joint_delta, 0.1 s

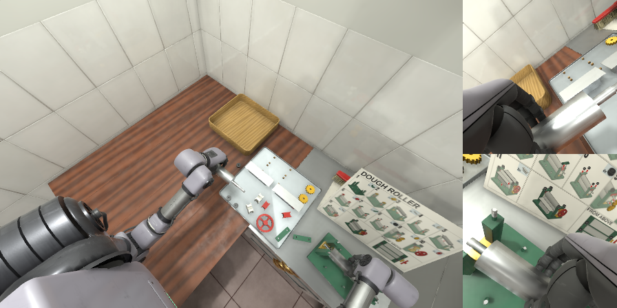R joints 13 11 74 11 -74 4, 469 -359 83, -40 6 -91, 91 -10 -41, 37, tips 15 22 124, 23 73 125, 5 73 125, -12 43 56, -28 40 51. L joints -14 6 125 3 -74 4, 389 289 217, 0 0 -100, -100 0 0, 37, tips 15 -16 124, 22 -68 126, 5 -68 126, -12 -43 55, -28 -40 51. Torso joints 746. Base. Head 43 63. Camera 206 43 939, 33 31 -89, 68 -73 0

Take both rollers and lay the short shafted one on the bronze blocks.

R505499480501517496485t507547478i498473492m500474488r500500500l500500500 L503500502500495500485t507449478i498528489m500524488r500501500l500500500 B500500500
